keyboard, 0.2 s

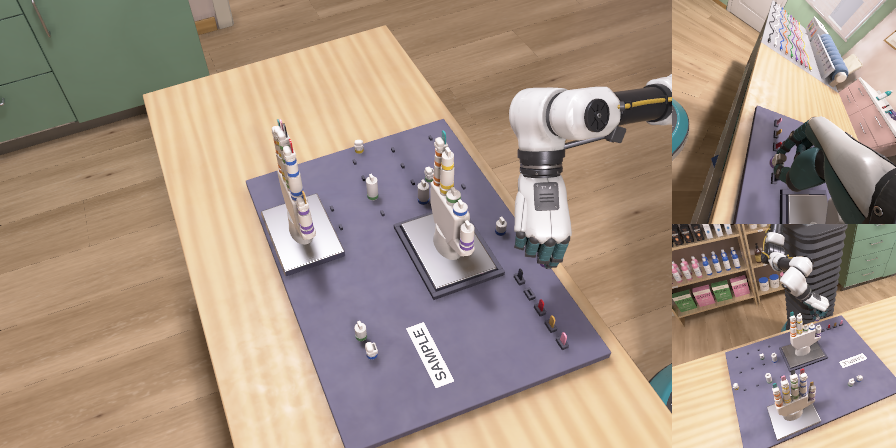R 245 851 636, 0 100 0, -3 0 -100, 2, tips 14 35 124, 19 59 126, 7 44 67, -10 40 59, -21 40 54. Base. Camera 1783, -7 76 65, 100 9 0

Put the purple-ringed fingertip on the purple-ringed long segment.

> a5 r18 w1 e8 x2 thumb 1 0 1 middle 0 0 -1 little 0 1 -1
